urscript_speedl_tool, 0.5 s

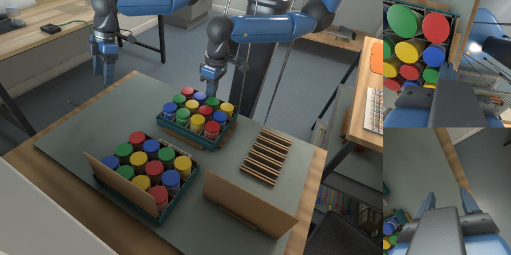R -286 432 638, -21 95 -21, -68 1 73, 63. L 84 472 604, -1 100 0, 53 1 85, 2. Base. Camera 546, 3 73 69, 100 -4 0

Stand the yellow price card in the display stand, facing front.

speedl(in_tool([0.000, 0.000, 0.000, 0.00, 0.00, 0.00]), a=5) # right
rq_move(85) # right
speedl(in_tool([0.000, 0.002, 0.016, 0.00, -0.01, 0.00]), a=5) # left
rq_move(209) # left
set_base([0.000, 0.000, 0.000])
